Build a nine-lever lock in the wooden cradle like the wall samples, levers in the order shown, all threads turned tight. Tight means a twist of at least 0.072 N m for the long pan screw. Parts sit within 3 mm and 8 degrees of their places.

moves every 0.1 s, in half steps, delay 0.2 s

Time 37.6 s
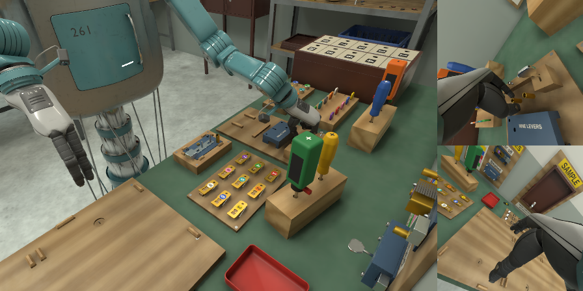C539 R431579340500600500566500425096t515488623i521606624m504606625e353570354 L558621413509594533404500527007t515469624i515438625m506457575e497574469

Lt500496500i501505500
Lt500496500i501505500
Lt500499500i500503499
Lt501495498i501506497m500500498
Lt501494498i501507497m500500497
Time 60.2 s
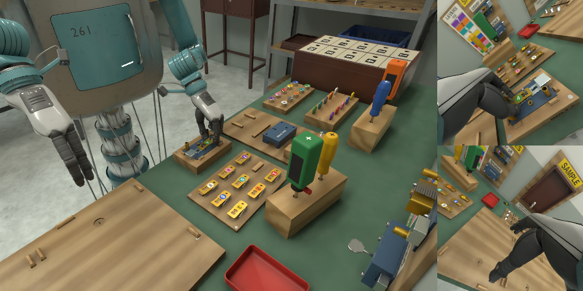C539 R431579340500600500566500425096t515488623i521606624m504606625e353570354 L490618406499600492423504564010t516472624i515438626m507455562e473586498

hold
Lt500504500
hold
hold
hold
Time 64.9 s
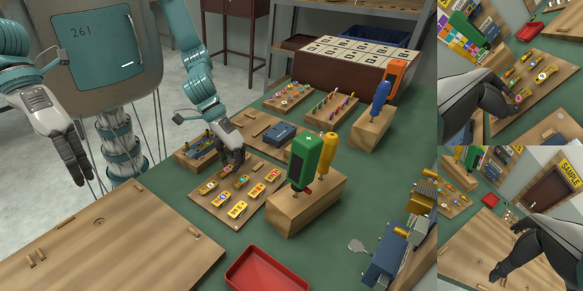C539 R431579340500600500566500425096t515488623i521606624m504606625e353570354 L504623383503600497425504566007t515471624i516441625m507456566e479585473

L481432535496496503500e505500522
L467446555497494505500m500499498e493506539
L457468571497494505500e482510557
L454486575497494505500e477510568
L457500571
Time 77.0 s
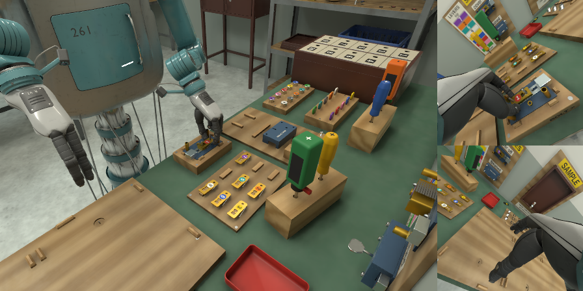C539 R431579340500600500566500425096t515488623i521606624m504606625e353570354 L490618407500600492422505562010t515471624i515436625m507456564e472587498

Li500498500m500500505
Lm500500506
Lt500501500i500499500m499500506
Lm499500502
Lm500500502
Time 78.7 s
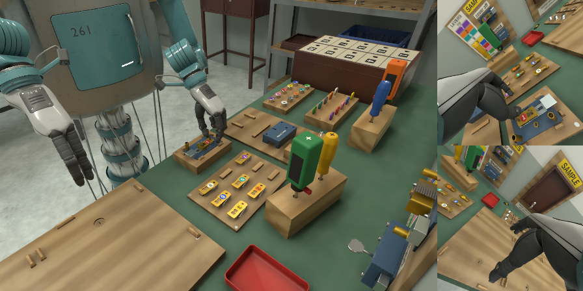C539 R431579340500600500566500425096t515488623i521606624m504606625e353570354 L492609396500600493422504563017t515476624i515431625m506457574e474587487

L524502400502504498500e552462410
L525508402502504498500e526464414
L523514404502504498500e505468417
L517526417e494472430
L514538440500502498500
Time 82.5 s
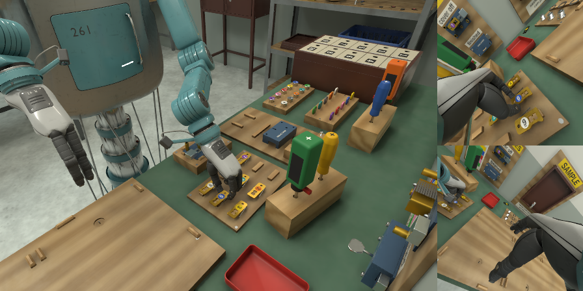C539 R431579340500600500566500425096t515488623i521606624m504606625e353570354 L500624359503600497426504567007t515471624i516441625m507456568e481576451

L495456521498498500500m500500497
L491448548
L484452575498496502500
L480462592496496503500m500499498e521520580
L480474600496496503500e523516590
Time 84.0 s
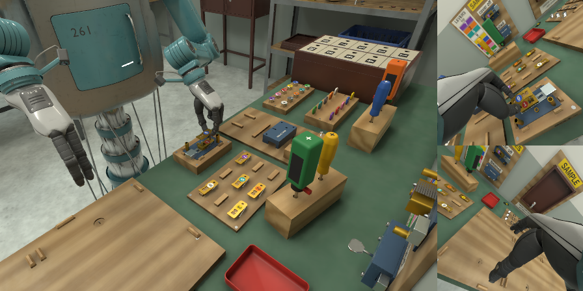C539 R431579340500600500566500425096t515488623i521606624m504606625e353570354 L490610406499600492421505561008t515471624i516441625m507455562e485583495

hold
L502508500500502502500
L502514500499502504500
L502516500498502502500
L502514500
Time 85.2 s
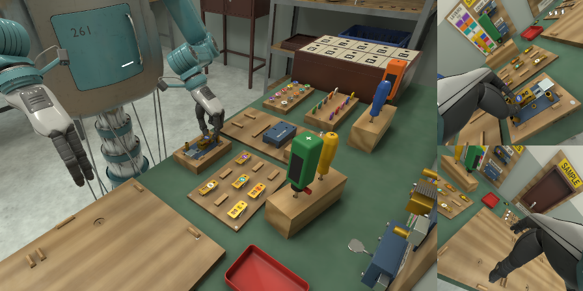C539 R431579340500600500566500425096t515488623i521606624m504606625e353570354 L490614406498600491422504562008t515471624i516441625m507455562e484582497

L500512500t501488497i502511496
L498508500t500496499i500504499
Lt500501500i500499500
Li500499500
Lt500502500i500498500
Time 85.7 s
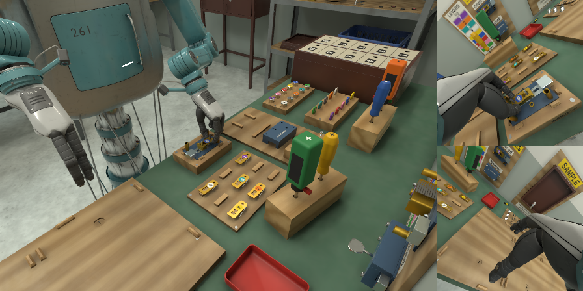C539 R431579340500600500566500425096t515488623i521606624m504606625e353570354 L490617406498600491422504562008t515471624i516440625m507455562e483583498

Lt500502500i500498500
Lt500504500i500497500
hold
Lt500501500i499495500m500501505
Lt500499500m500501506
Li500497500
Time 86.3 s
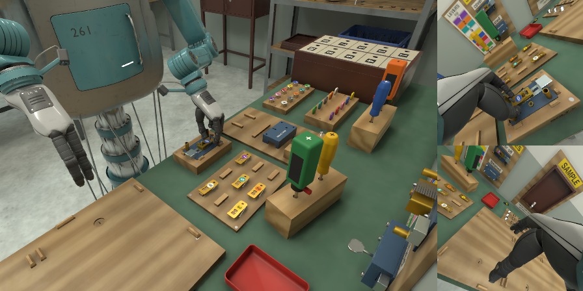C539 R431579340500600500566500425096t515488623i521606624m504606625e353570354 L490618406498600491422504562015t515476624i516436625m507455562e483583498

Lm500500503
Lm500500502
Lm500500502
Lm500500502
Lm500500502
L500490500m500500502
L500472500m499500502
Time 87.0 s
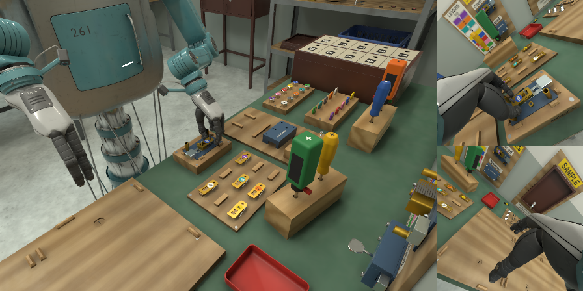C539 R431579340500600500566500425096t515488623i521606624m504606625e353570354 L490618406498600491422504562016t515475624i515432625m507457570e483583498

L505460489t500501500i500499500m499500502
L512460470m500500502e519498459
L522468442502502500500m500500502
L531478415504502497500
L536488398504502497500
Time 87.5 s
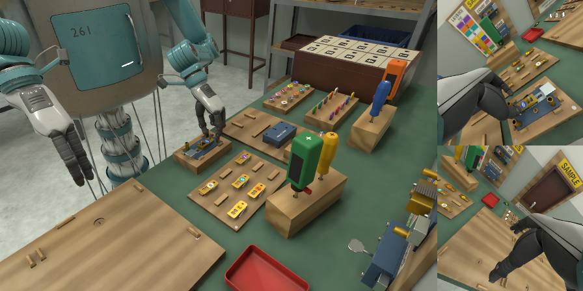C539 R431579340500600500566500425096t515488623i521606624m504606625e353570354 L491611404498600491422504562016t515475624i515431625m506457573e485583494

L535494392502504498500
L537498392501504496500
L537502392503504495500
L537508392503504495500e505460404
L538514394501504496500e501456407
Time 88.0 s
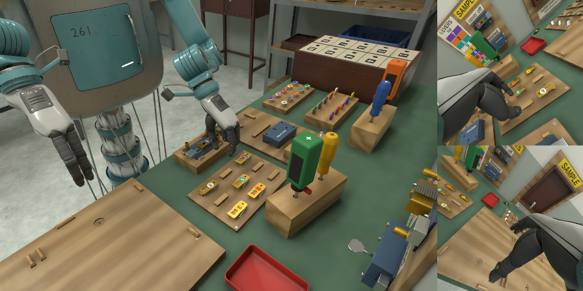C539 R431579340500600500566500425096t515488623i521606624m504606625e353570354 L500608378500600494423503564017t515476624i515431626m506457574e488580468

L534526408e493458418
L526538428499502496500e487466435
L518542453
L507540479
L501528496
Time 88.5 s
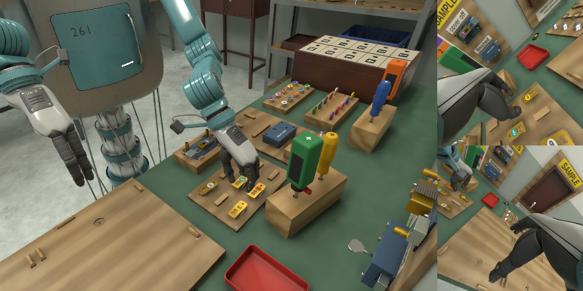C539 R431579340500600500566500425096t515488623i521606624m504606625e353569354 L509613353502600497425504566017t515476624i515430626m506457574e487569445

L500514502
L500504502500500500500
hold
hold
L500514500
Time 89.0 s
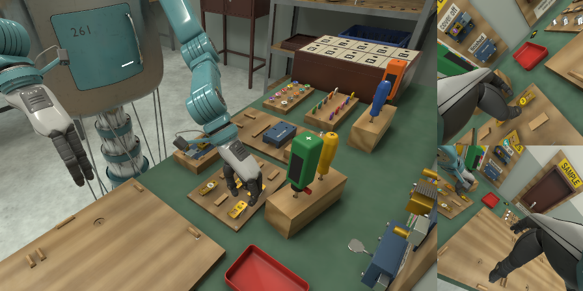C539 R431579340500600500566500425096t515488623i521606624m504606625e353570354 L510618351503600497426504567017t515476624i515431626m506457574e485568442

L498526500
L498530500
L500524500
L500514500
hold
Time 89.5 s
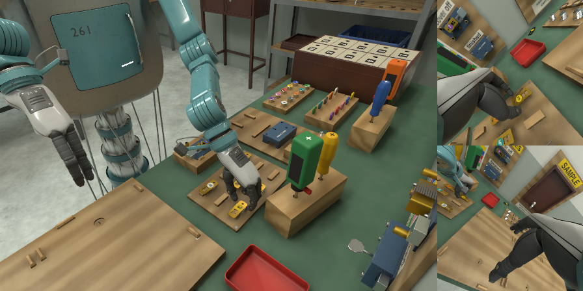C539 R431579340500600500566500425096t515488623i521606624m504606625e353570354 L509623351503600497426504567017t515476624i515431626m506457574e484568442

hold
Lt501496501i500505500
hold
Lt501496500i500505500
Lt501494500i500506500
Lt500494500i500505500
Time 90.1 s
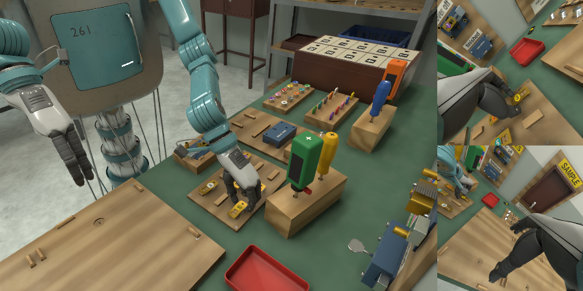C539 R431579341500600500566500425096t515488623i521606624m504606625e353570354 L509624351503600497426504567013t515474625i516434626m506457574e483569441

Li500506500
Lt500496499i500504499
Lt501490497i501510497m500500498
Lt502484494i503515494m500500497
Lt502483494i503515494m500500497
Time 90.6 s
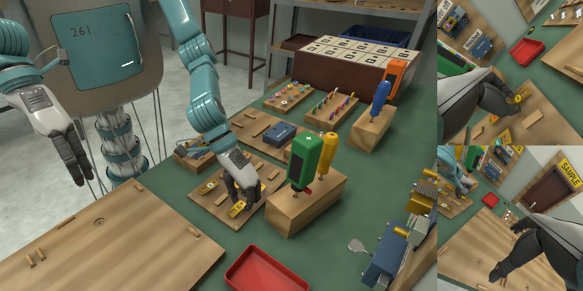C539 R431579340500600500566500425096t515488623i521606624m504606625e353570354 L509624351503600497426504567009t515472625i515439626m506457574e483568441

Lt502482494i503516494m500500497
Lt502482495m500500497
Lm500500497
Lm500500497
hold
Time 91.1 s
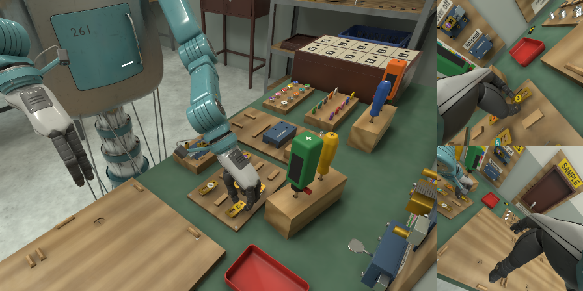C539 R431579340500600500566500425096t515488623i521606624m504606625e353570354 L509624351503600497426504567007t515470624i516440625m506456569e483569441

L502500500m500500497
L501484504
L497466510m500500497
L487454534498498500500
L478450560
L471458581498498502500m500499498
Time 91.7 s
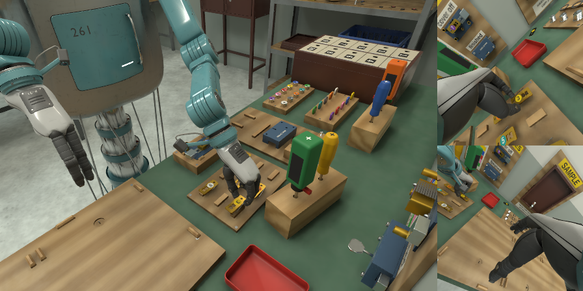C539 R431579340500600500566500425096t515488623i521606624m504606625e353570354 L509620352503600497425504566007t515470624i516440625m506456565e484569443

L466468592496496503500e512536585
L465480596496496503500
L465486598499496504500
L465490600499496504500
L463492600
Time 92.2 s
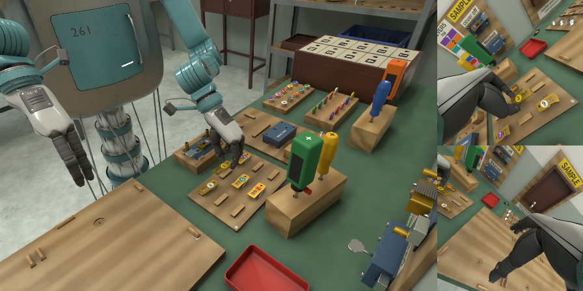C539 R431579340500600500566500425096t515488623i521606624m504606625e353570354 L501611375502600494423506564007t515470624i516440625m506455562e487578463

L465496596500496502500e496510585
L466498590501496504500
L470500577
L478500562500498502500
L487508538
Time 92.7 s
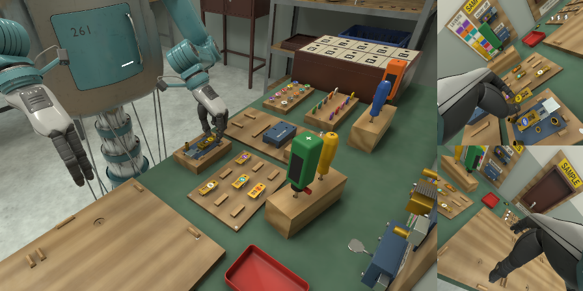C539 R431579340500600500566500425096t515488623i521606624m504606625e353570354 L492609399499600492421504562007t515470624i516440625m506455562e486582486

L494514517500500500500
L497512505
hold
hold
hold
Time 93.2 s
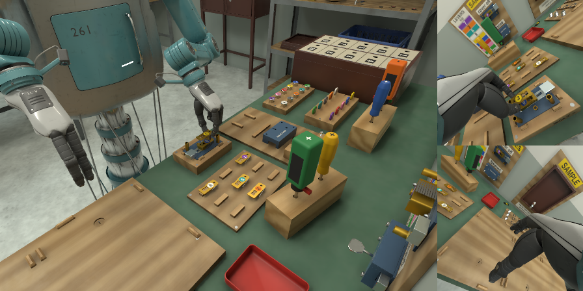C539 R431579340500600500566500425096t515488623i521606624m504606625e353570354 L490611406499600492421504561007t515470624i516440625m506455562e484582496

L502506500500498500500
L502514500
L502516500
L500514498
hold
L500502500
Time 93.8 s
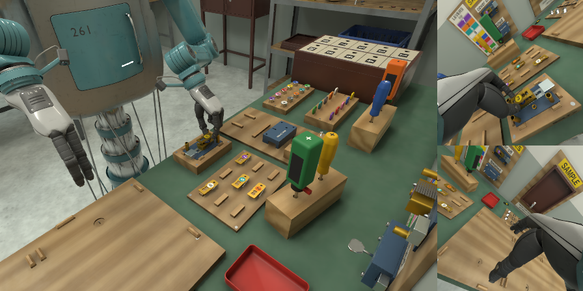C539 R431579340500600500566500425096t515488623i521606624m504606625e353570354 L490613406499600492421504561007t515470624i516440625m506455562e484583496

Lt504483495
hold
hold
L500510500
L500520500t501487496i501512496
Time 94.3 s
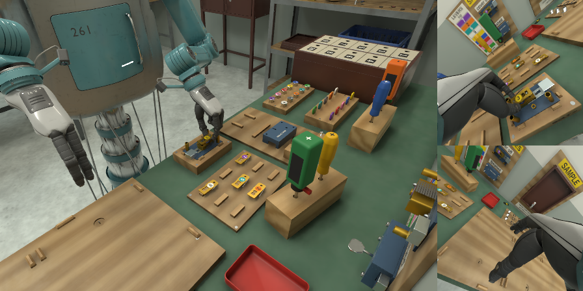C539 R431579340500600500566500425096t515488623i521606624m504606625e353570354 L490614406499600492421504561008t516470624i516440625m506455562e484583496

L498516500t500495499i500504499
Lt500501500i500499500
Li501499500
Lt500502500i500499500
Lt500502500i500498500
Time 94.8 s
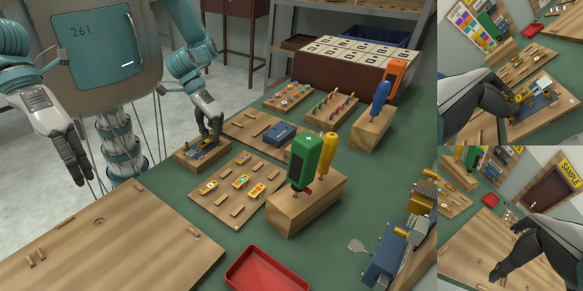C539 R431579340500600500566500425096t515488623i521606624m504606625e353570354 L490617406499600492421504561010t516471625i516438626m506455562e483583497

Lt500505500i500495500m500500502
Lt500504500i500494500
Lt499501500i499496500m500502507
Lm500501509
Lm500501507
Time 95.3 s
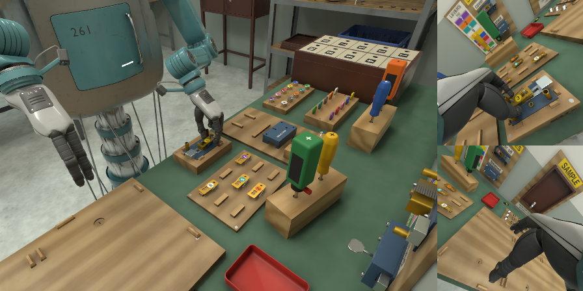C539 R431579340500600500566500425096t515488623i521606624m504606625e353570354 L490617406499600492421504561017t516476625i516432626m506455564e483583497

Lm500500502
Lm500500502
Lm500500502
hold
Lm500499502
L502492500
L502476500
L501466490502500500500t500501500i500499500
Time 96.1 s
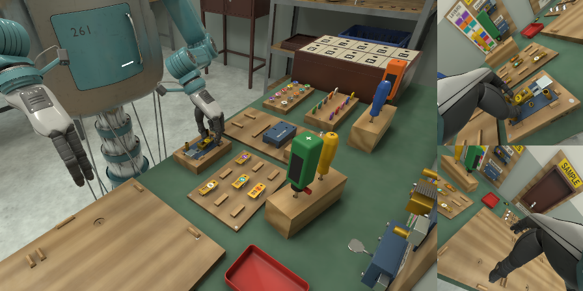C539 R431579340500600500566500425096t515488623i521606624m504606625e353570354 L490617406499600492421504561015t515475625i515432626m506457574e483583497

L501466476502502500500e513500462
L503474451502504498500
L506484426502506498500
L505492408504510497500
L507496402504512497500
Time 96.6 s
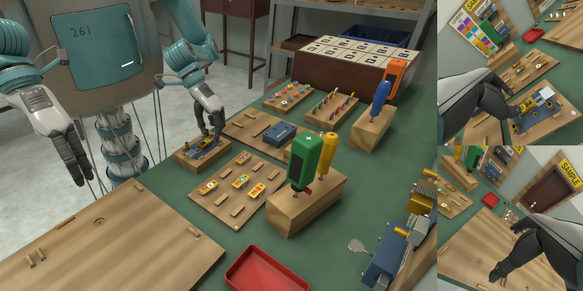C539 R431579340500600500566500425096t515488623i521606624m504606625e353570354 L491610401500600493421504562017t515476625i515431626m507456574e485583490

L509504402503512495500
L507512406501510496500
L505524423502508498500
L504536445500506498500
L504540467
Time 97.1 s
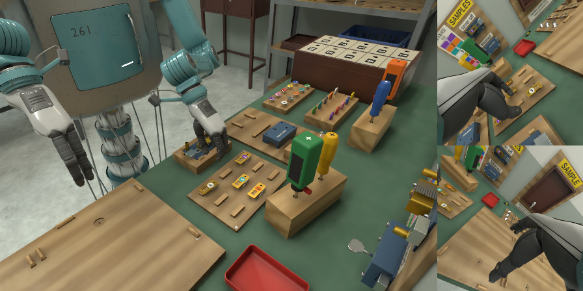C539 R431579340500600500566500425096t515488623i521606624m504606625e353570354 L492610377502600497428504569017t515476625i515431626m507456575e484581466

L500534488498502500500e499498496
L500522498
hold
hold
hold
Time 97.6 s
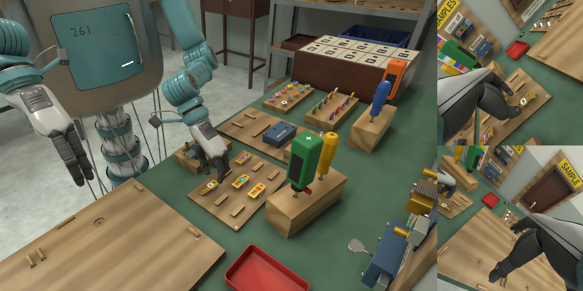C539 R431579340500600500566500425096t515488623i521606624m504606625e353570354 L493618368503600497430504571017t515476625i515431626m507456575e483579460

L500512500
L498526500500500498500
L498530500
L498524500
L500514500
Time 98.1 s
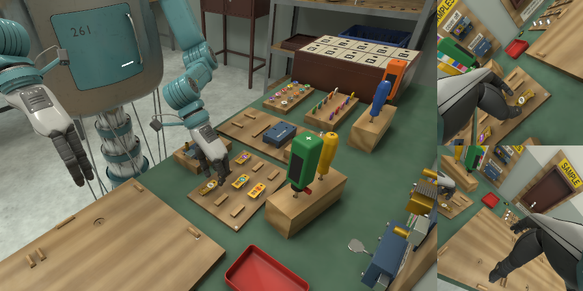C539 R431579340500600500566500425096t515488623i521606624m504606625e353570354 L493621369503600496430505571017t515476625i515431626m507456575e483580461

hold
hold
Lt500497500i500504500
Lt500494500i500506500
Li500506500
